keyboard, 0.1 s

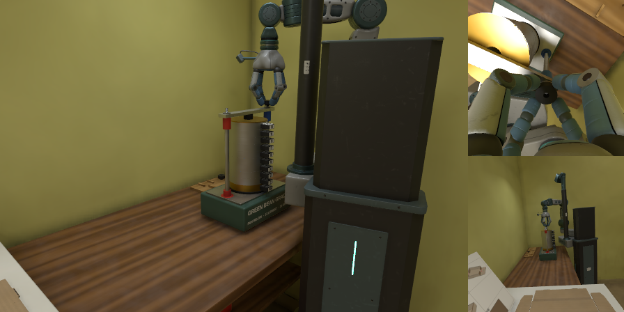R 113 106 1109, 0 100 0, 87 0 49, 31, tips 0 -25 158, 25 0 157, 0 26 157, -25 0 157. Base. Camera 478, 0 26 97, 100 0 0

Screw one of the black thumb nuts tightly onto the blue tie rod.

> a1 q12 z8 index 1 0 0 middle 0 -2 1
